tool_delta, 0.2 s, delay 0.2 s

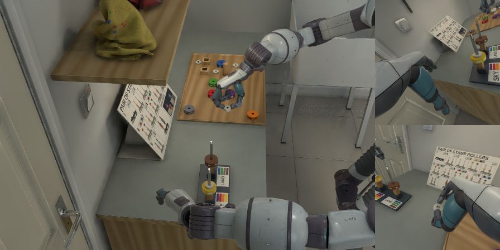R 120 1084 1291, -7 90 -42, -100 -8 -1, 11, tips 24 35 133, 26 77 136, 9 56 79. L -73 1076 760, -15 97 20, 57 25 -78, 119, tips 22 14 152, 30 -130 154, 6 -130 154. Base. Camera 1225, -3 67 74, 100 4 0

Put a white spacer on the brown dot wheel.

R611545517507502483489t500505498i501493497m500499501 L500500500500500500500m500500500 B500500500
